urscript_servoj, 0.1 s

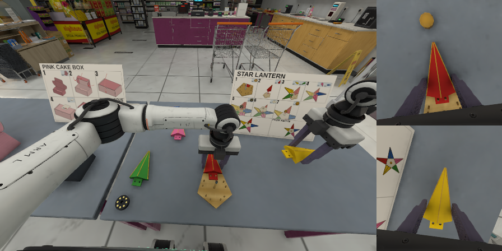R joints 113 72 -119 102 -85 82 -68, 428 -407 84, 0 0 -100, -99 -11 0, 62. L joints 79 -2 -92 83 -100 87 -95, 398 -85 13, 0 0 -100, -1 -100 0, 62. Torso joints 326. Base. Camera 151 4 497, 70 3 -72, 4 -100 0
servoj([1.9666, 1.2541, -2.0763, 1.7868, -1.4775, 1.4250, -1.1828]) # right
rq_move(132) # right
servoj([1.3846, -0.0292, -1.6127, 1.4488, -1.7500, 1.5122, -1.6602]) # left
rq_move(132) # left
set_torso([0.326])
set_base([0.000, 0.000, 0.0000])

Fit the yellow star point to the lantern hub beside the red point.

rq_move(141) # right
rq_move(108) # left
